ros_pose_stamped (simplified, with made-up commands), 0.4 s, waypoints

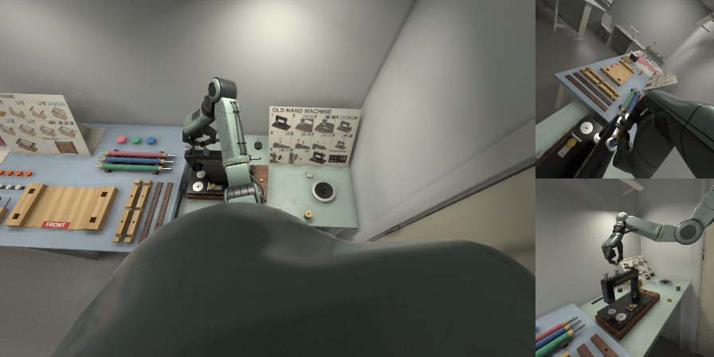R 662 30 297, 0 -1 -100, 30 95 -1, 9, tips 22 36 129, 24 73 131, 8 54 76, -14 52 67. Base. Camera 90 -23 982, 43 -17 -89, -36 -93 0
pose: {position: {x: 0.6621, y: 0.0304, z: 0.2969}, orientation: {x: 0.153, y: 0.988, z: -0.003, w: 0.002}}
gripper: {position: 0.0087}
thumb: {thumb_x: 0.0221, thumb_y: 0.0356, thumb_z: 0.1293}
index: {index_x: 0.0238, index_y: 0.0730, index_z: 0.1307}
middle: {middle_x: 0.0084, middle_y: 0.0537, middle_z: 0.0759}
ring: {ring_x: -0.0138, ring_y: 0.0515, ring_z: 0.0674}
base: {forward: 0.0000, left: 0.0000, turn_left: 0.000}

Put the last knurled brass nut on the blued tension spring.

pose: {position: {x: 0.6617, y: 0.0302, z: 0.2943}, orientation: {x: 0.155, y: 0.988, z: -0.002, w: 0.002}}
gripper: {position: 0.0000}
thumb: {thumb_x: 0.0229, thumb_y: 0.0416, thumb_z: 0.1261}
index: {index_x: 0.0249, index_y: 0.0662, index_z: 0.1272}
middle: {middle_x: 0.0084, middle_y: 0.0538, middle_z: 0.0759}
ring: {ring_x: -0.0137, ring_y: 0.0507, ring_z: 0.0680}
base: {forward: 0.0001, left: 0.0000, turn_left: 0.000}
